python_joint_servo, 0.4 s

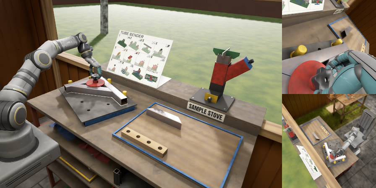R joints -33 57 -32 38 -4 95 99, 582 118 126, -1 10 -99, 6 -99 -10, 44, tips 13 10 104, 18 67 105, 3 67 105. Torso joints 458. Base. Camera -133 -716 604, 72 50 -48, 59 -81 4
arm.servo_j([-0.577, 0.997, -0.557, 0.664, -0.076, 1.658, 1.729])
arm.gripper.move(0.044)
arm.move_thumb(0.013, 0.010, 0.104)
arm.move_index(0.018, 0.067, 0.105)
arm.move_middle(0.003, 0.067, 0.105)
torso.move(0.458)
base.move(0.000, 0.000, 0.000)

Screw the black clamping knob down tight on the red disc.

arm.servo_j([-0.578, 0.995, -0.557, 0.666, -0.076, 1.659, 1.729])
arm.gripper.move(0.052)
arm.move_thumb(0.013, 0.006, 0.104)
arm.move_index(0.018, 0.071, 0.105)
arm.move_middle(0.003, 0.071, 0.106)
